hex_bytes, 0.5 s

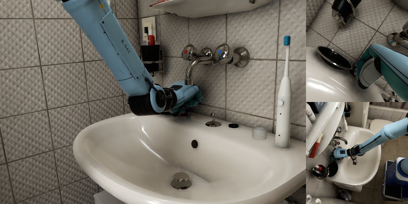R 103 236 857, 37 74 56, 45 -67 60, 0, tips 25 53 96, 20 57 148, 7 52 89, -12 48 79, -26 46 71. Camera 253, -1 23 97, 100 6 0

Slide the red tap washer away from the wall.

80C7A17C7800800800FFF800800800800800800800800800800800800800800800
